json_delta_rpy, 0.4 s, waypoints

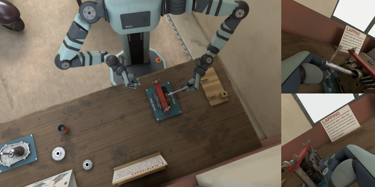R 377 -15 101, 28 94 -17, 96 -29 -1, 0, tips 17 37 67, 15 40 104, 5 37 62, -8 34 55. L 442 205 105, 17 -94 -30, -97 -21 9, 0, tips 12 -52 97, 18 -35 102, 3 -24 94, -9 -37 46. Base. Camera 834 -45 1335, -31 2 -95, 13 99 -2

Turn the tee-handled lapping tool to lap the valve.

{"right": {"position": {"x": 0.9, "y": 1.6, "z": -0.4}, "thumb": {"thumb_x": 0.3, "thumb_y": -0.2, "thumb_z": 0.2}, "index": {"index_x": 0.2, "index_y": -0.6, "index_z": -0.2}, "middle": {"middle_x": 0.0, "middle_y": 0.0, "middle_z": -0.1}, "ring": {"ring_x": 0.0, "ring_y": 0.0, "ring_z": -0.1}}, "left": {"position": {"x": 9.0, "y": 3.1, "z": 1.2}, "rotation": {"roll": 7.5, "pitch": -28.0, "yaw": -9.9}, "thumb": {"thumb_x": 6.0, "thumb_y": -18.9, "thumb_z": -15.2}, "index": {"index_x": -4.1, "index_y": 13.9, "index_z": -8.4}, "middle": {"middle_x": -0.1, "middle_y": 0.5, "middle_z": -0.5}, "ring": {"ring_x": 0.0, "ring_y": 0.4, "ring_z": 0.6}}}
